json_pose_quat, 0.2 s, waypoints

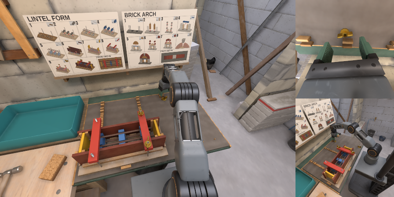R 651 -117 97, 1 1 -100, -26 96 0, 74. Base. Head -12 44. Camera 20 149 677, 70 -15 -69, -21 -98 0
{"arm": {"position": [0.651, -0.117, 0.097], "rotation": [0.006, -0.132, 0.991, 0.003], "gripper": 0.074}, "base": [0.000, 0.000, 0.000], "head": [-0.209, 0.767]}

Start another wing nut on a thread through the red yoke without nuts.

{"arm": {"position": [0.652, -0.116, 0.077], "rotation": [0.004, -0.133, 0.991, -0.001]}}
